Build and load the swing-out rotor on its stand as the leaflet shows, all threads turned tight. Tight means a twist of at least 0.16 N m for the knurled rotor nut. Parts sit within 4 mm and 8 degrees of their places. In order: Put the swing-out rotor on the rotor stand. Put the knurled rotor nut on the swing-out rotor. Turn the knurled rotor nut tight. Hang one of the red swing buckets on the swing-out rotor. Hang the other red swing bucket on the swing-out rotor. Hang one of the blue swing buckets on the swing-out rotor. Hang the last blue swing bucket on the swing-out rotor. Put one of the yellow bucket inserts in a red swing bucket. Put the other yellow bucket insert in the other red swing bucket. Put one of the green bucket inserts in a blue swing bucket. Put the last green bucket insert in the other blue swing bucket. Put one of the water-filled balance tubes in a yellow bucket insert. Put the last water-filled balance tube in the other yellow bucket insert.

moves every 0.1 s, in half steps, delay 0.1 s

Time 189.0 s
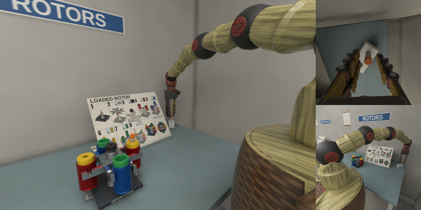C510 R524566511500600500583500555036e554466414

hold
hold
hold
hold
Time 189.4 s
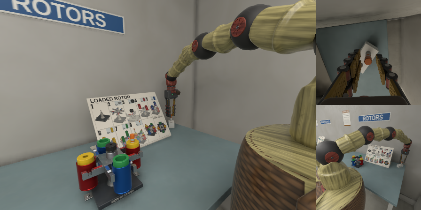C510 R524566511500600500584500555029e554466414

hold
hold
hold
hold
hold
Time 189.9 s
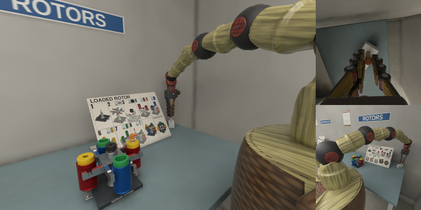C510 R524566511500600500584500555015e554466414

R503474495
R503450495
R503428489502498499500
R505428475500496500500
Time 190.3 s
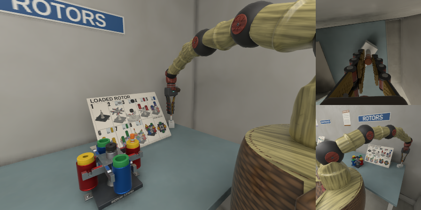C510 R524560511500600500583500555015e554463413

R506438452500496500500
R509454426500494500500
R505460406500492500500
R498462396498492499500
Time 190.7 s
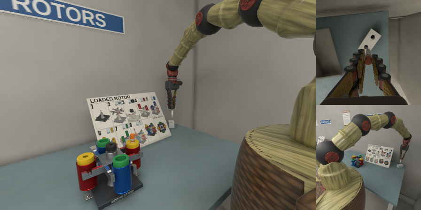C510 R525549499500600501581500559015e555443406

R490466390498492499500
R483470390498490499500
R477470390498490501500
R471472392498492501500
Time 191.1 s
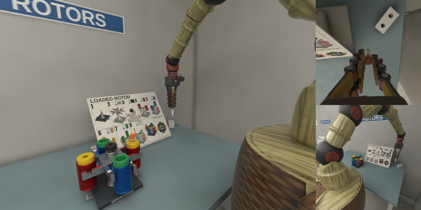C510 R523542476500600501577499564015e555422391

R467474393498492499500
R464476394496490499500
R458478396496490501500
R456478396498492501500
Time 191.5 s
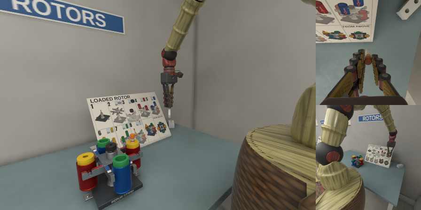C510 R515537453500600501573499569015e554409376

R452478397498492501500
R450478398498492501500
R447480401498490499500
R446482404498490501500
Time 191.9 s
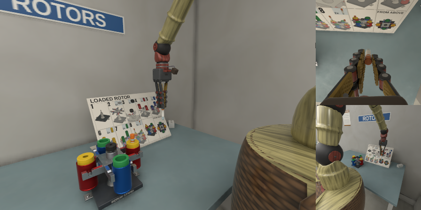C510 R505533431500600501568499573015e551400362

R442484405496492501500
R441482403496492501500
R439482403498490501500
R438484406498490501500
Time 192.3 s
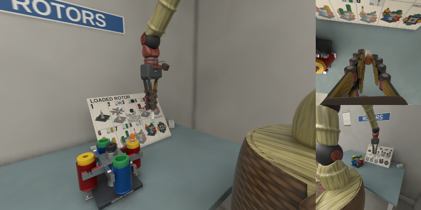C510 R492530411500600501563499578015e548396351

R436486407498492501500
R434486407498492501500
R432488408498492501500
R432488408499490502500
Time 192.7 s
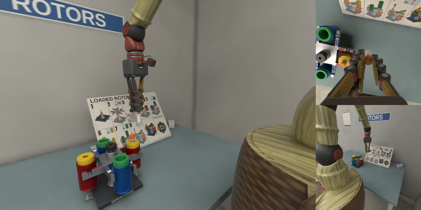C510 R478528391501600501558499582015e545393341

R432488408499490502500
R434490407496492501500
R434494407496492501500
R434498407498490501500
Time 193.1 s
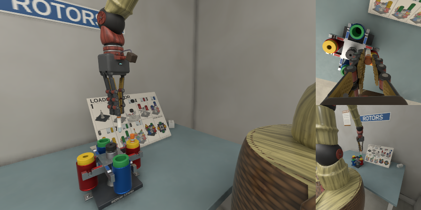C510 R464526371501600501552499585015e540393333

R434502407499490502500
R439506408499492502500
R454514424499492502500
R469520447499494502500
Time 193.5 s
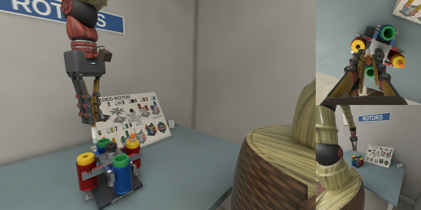C510 R451528352501600501547499588015e532395326

R486516473498496501500
R495506491
Re485496507
R502494499499500502500
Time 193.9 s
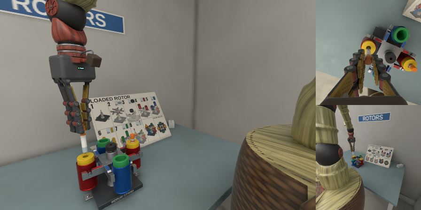C510 R448531347501600500544499590015e528397324

hold
hold
R502500499
R501506502
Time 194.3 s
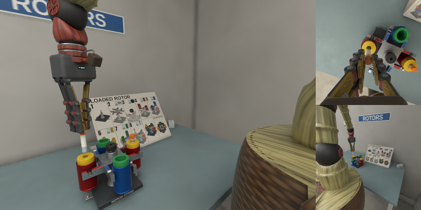C510 R448531347500600500544500590015e528396325

R501512502
R501514502502500499500
R502516499
R503516497
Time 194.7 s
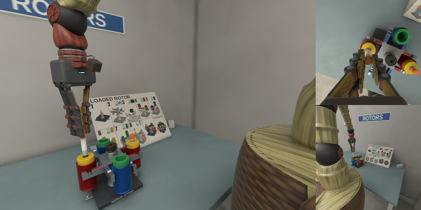C510 R447534347500600501544499590015e526398325

R506522498
R504528499
R504534499
R502534499
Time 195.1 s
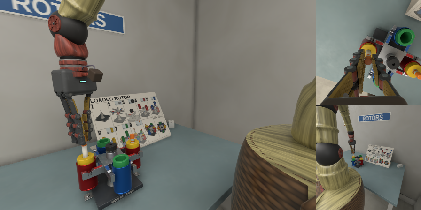C510 R447540347500600501544499590015e524400326

R502530499
R504522499
R504512499
R504506499
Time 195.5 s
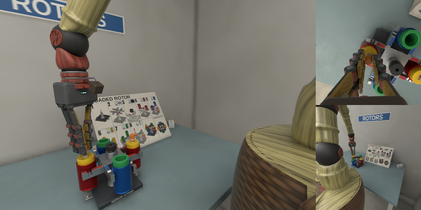C510 R447547347500600501544499590015e520404327

hold
hold
R502500499500500500513
hold
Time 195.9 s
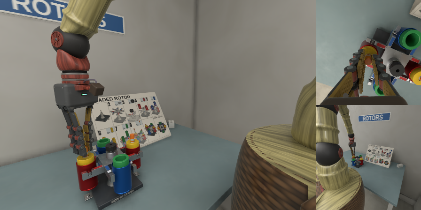C510 R447548347500600501544499590015e520404327

hold
R504498499
hold
hold
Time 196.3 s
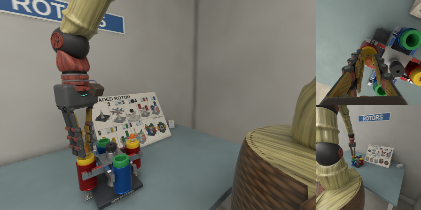C510 R447548347500600501544499590024e520404327

hold
hold
hold
hold
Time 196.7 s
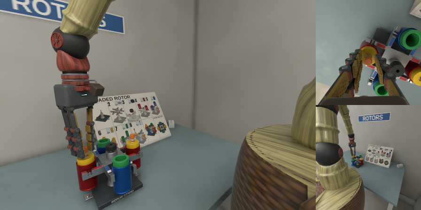C510 R447548347500600501544499590028e520404327

hold
hold
R504494499
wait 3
R504478499
R506458498500500500540
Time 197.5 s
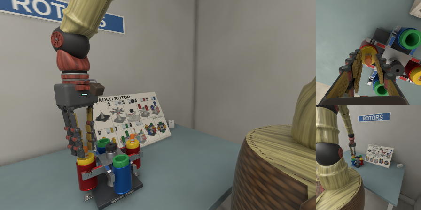C510 R448548347500600501544499590028e520404327

R519436494501500502540
R538426488500500500540
R553424482500500500540
R559434480500500500540
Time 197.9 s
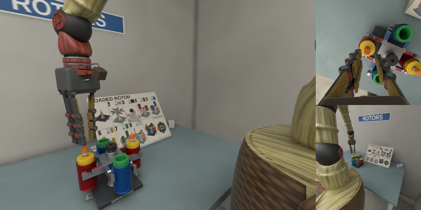C510 R451536346500600501544499590030e529397324

R551450482499500498540
R536466487499500498540
R517484495499500498540
R506494498499500498540
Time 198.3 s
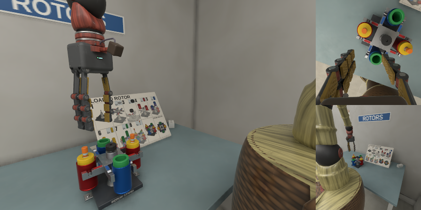C510 R462525343499600501544500590063e541390321

R502498499499500498540
R504498499500500500540
R504496499500500500540
R504496499500500500533
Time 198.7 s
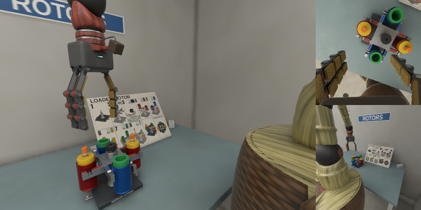C510 R462525343500600501544499590099e541389321

hold
hold
hold
hold
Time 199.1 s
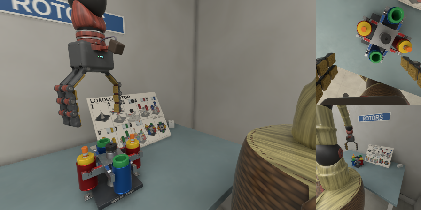C510 R462525343500600501544499590131e541389321

hold
hold
hold
hold
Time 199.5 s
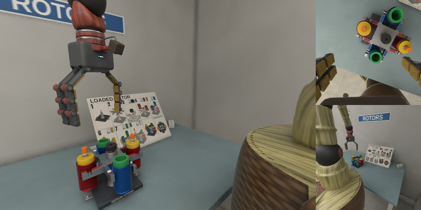C510 R462525343500600501544499590132e541389321

hold
hold
hold
hold
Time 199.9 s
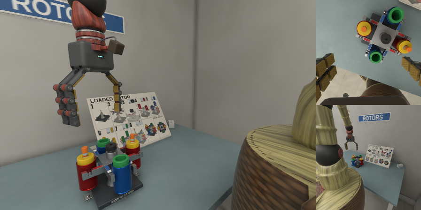C510 R462525343500600501544499590132e541389321

done
